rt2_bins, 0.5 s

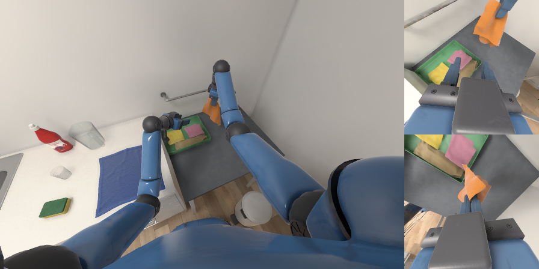R 731 -197 1105, 13 5 -99, 84 -54 8, 6. L 636 -5 1096, 60 -57 -56, -69 -72 -2, 50. Base. Head -10 52. Camera 105 -13 1631, 60 -11 -79, -17 -98 0

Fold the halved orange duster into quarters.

0 129 126 128 120 125 189 240 142 101 122 132 134 98 120 128 128 128 128 128
